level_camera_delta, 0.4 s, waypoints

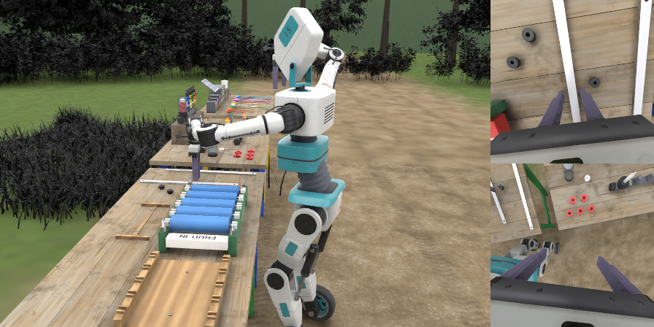R 190 294 2403, 0 100 0, 41 0 91, 128. L -223 681 1985, 0 100 0, 8 0 100, 40. Base. Camera 721, 0 29 96, 100 -1 0

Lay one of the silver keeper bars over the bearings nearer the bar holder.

L500527501 B500500500
